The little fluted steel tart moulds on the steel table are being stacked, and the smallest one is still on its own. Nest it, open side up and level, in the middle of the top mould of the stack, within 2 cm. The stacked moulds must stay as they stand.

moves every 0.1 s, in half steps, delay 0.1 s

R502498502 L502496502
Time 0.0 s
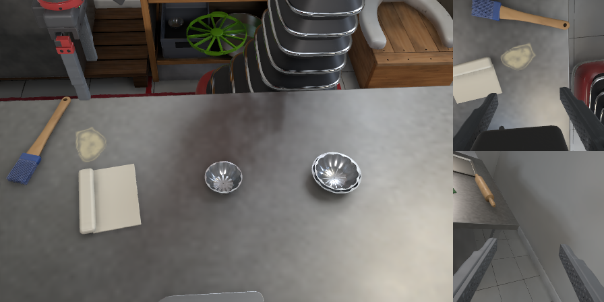C553 R381585499450529418415467540080e454595562 L448623377500600500494500600080e479560414

L514500496496494503500
L533504489493484507500
L552508482488474512500
L564510479486468516500
L566510480484464518500
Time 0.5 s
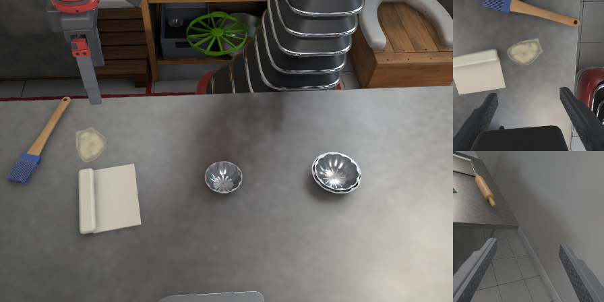C553 R381585498450529418415467540080e454595562 L453624375496600495484504599080e487562413

L564510481484462518500
Re498500500 L562508481482462519500e608532505
Re498500502 L560506481485460520500e598536510
Re498500502 L558504480483460521500e589538518
L558504480485460520500e580536523
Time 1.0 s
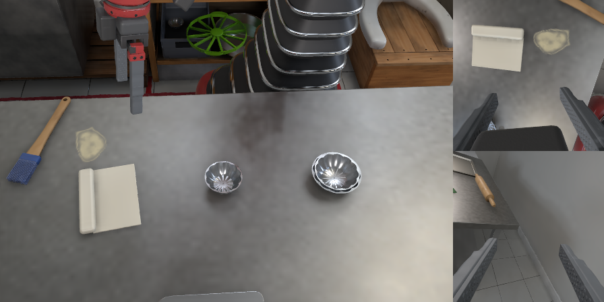C553 R381585499450529418415467540080e454595562 L465626370487597480457512589080e510568413

L558506480482462519500e571540530
L555504478482462519500e561540532
L555504478482462519500e558538536
L554504480482462519500e552538541
L556506480482462519500e547542544
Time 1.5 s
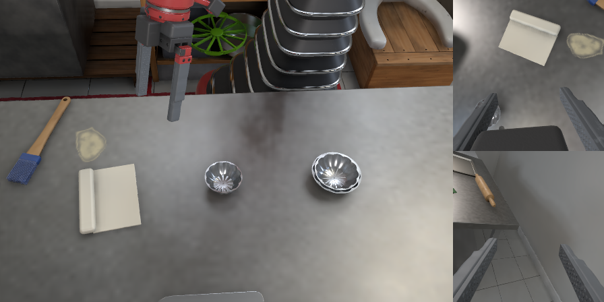C553 R381585498450529418415467540080e454595563 L477627366483592464432515572080e525575419

L556506480482462519500e541542545
L558508480482462519500
L558512482482462519500
L558512480482462519500
L558514480480462519500
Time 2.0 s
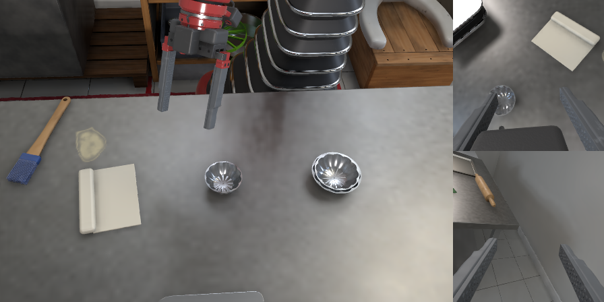C553 R381585498450529418415467540080e454595563 L489629361484584448413513548080e534583429

L560522481482462519500
L560524479480462519500
L562534481482460519500
L562542481482460517500
L554546482484468514500
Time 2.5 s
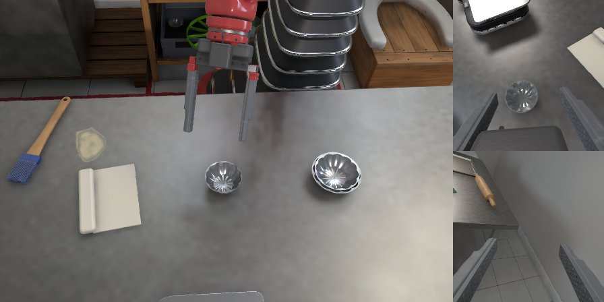C553 R381585499450529418415467540080e454595563 L501635357490575434402505521080e540590438

L545548488489478510500
L531538493
hold
hold
hold
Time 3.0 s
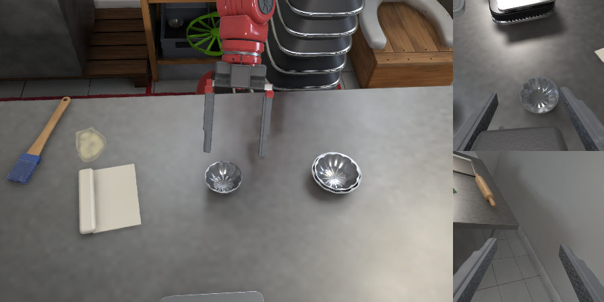C553 R381585499450529418415467540080e454595563 L508643354494570429400500508080e541597444

L502498502
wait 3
L502496502
hold
L504496501
L502496502
L502496502
hold
hold
L489508493
L478520485500502500500
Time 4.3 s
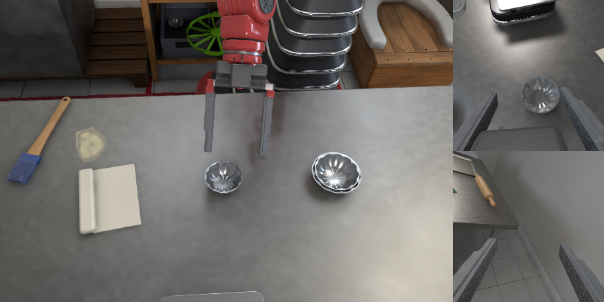C553 R381585499450529418415467540080e454595563 L508643354494570429400500508080e541597444

L472536476500504500500
L478546473500506500500
L484544476
L493534483
L497520490
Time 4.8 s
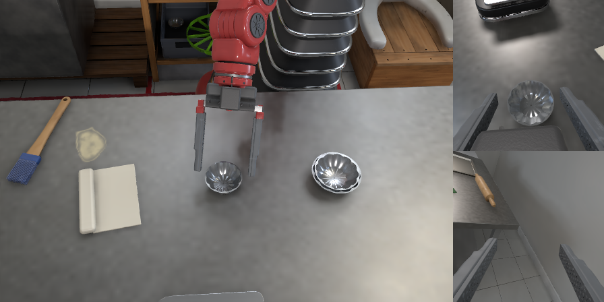C553 R381585498450529418415467540080e454595563 L503651349492570429401500511080e536601440

L501512496
hold
hold
L500498502
L500498502500500500495
hold
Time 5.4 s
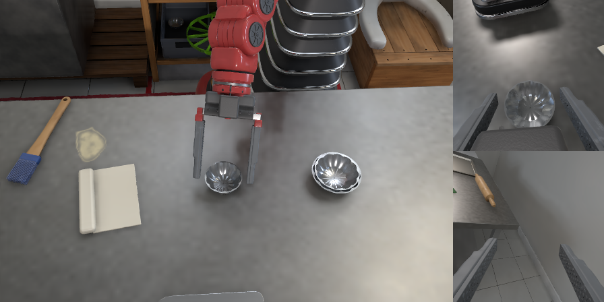C553 R381585499450529418415467540080e454595563 L503654348492570429401500511080e534602439

L502498502498500500495
L502498502498500502495
L502498502500500502495
L502496502500500500495
L502496502500500500495
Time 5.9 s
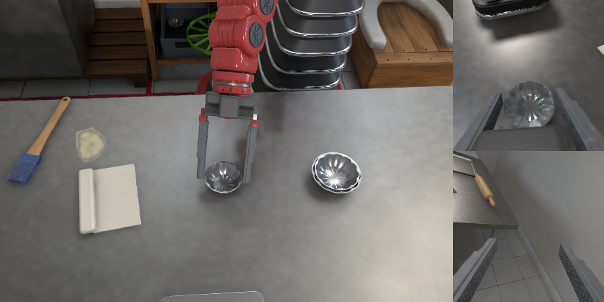C553 R381585499450529418415467540080e454595563 L503654348492570429401500511067e534602439

L500496502500500500495
hold
L500498502500500500495
L502498502
hold
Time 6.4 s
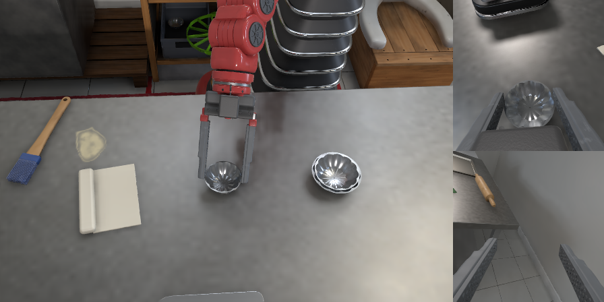C553 R381585498450529418415467540080e454595563 L503654348492570429401500511062e534602439

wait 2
L508474501
L518450501500498500500
L549428505500492500500
L584424508500486500500
L614436508500482500500
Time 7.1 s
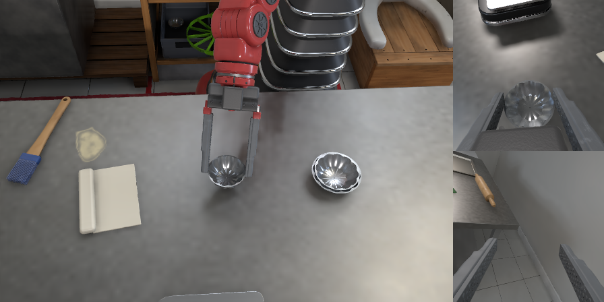C553 R381585498450529418415467540080e454595563 L506647348493570429400500509062e537599439

L635454509500476500500
L645474512500474500500
L647488511500474500500e551492533
L643506512500476500500e543502532
L635518511500478500500
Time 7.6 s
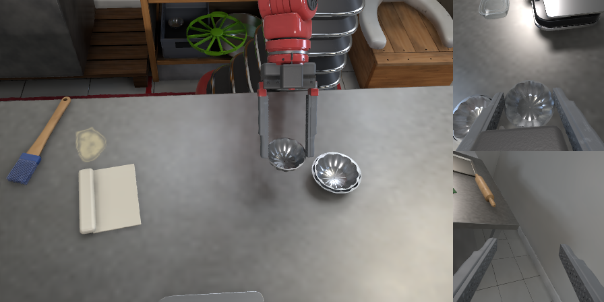C553 R381585499450529418415467540080e454595563 L532638350504570429400500494062e550593444

L608524509498484500500
L580526507498490500500
L547518505
hold
hold
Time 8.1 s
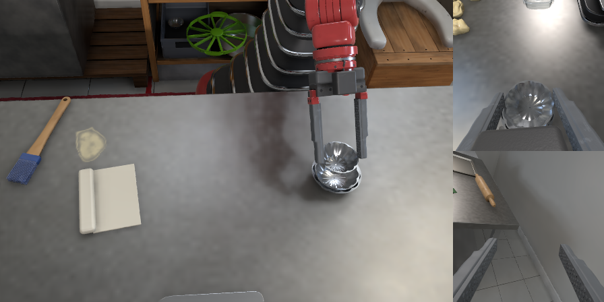C553 R381585498450529418415467540080e454594563 L553643352511570429401499484062e556594449

hold
hold
hold
L500514498
L499528496
L500534498
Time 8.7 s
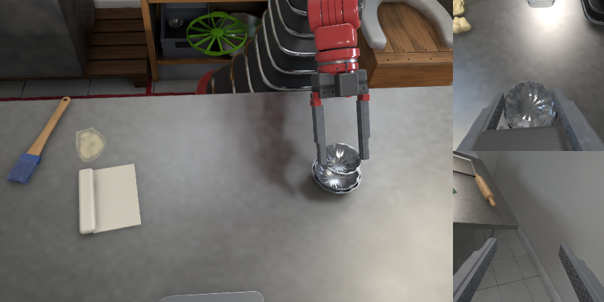C553 R381585499450529418415467540080e454594563 L554645352511570429401499483062e556594449

L504530499
L502522502
L502514502
hold
hold
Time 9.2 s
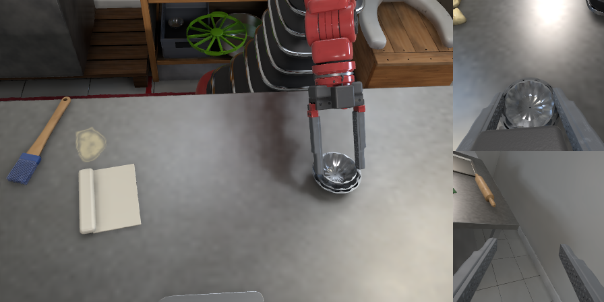C553 R381585499450529418415467540080e454594563 L554650351511570429401499483062e554598448

hold
hold
L502498502500500500510
L502498502500500500507
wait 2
L501488504
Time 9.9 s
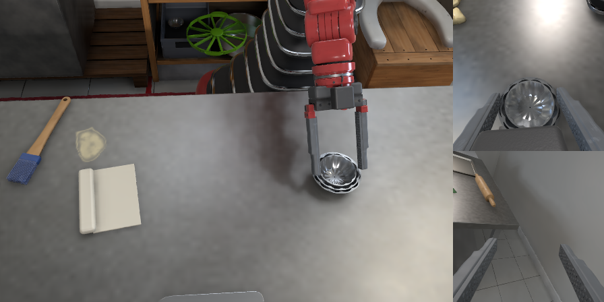C553 R381585499450529418415467540080e454594563 L554651351512570429401500483071e554598448

L500470512
L497448525500500500511
L495428539e515476534
L493416549e514476540
L492410554
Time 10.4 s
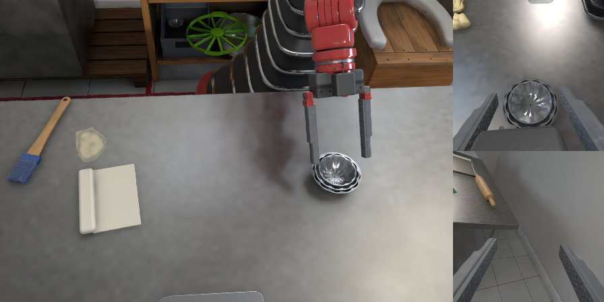C553 R381585498450529418415467540080e454594563 L553644354512570430401500483080e556595451

L493418551
L496438543
L498460529
L500480516
hold
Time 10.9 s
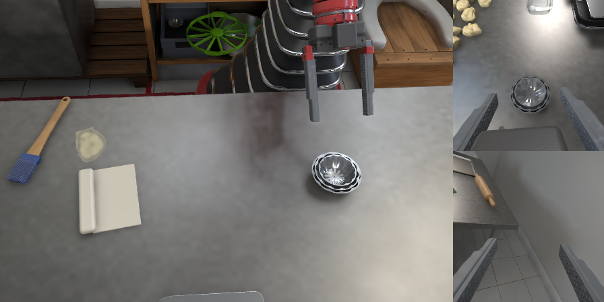C553 R381585499450529418415467540080e454595563 L552629364512570430401500483080e559590459

hold
hold
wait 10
L502496502
hold
hold
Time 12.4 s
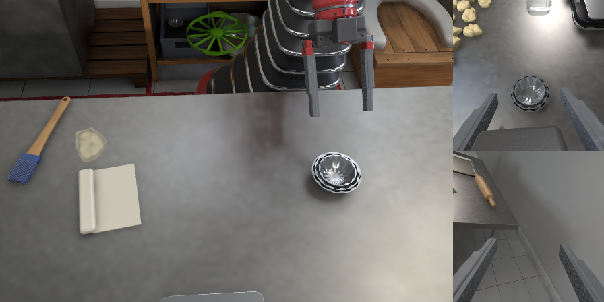C553 R381585499450529418415467540080e454595563 L551628365512570429401500483080e559589459

done
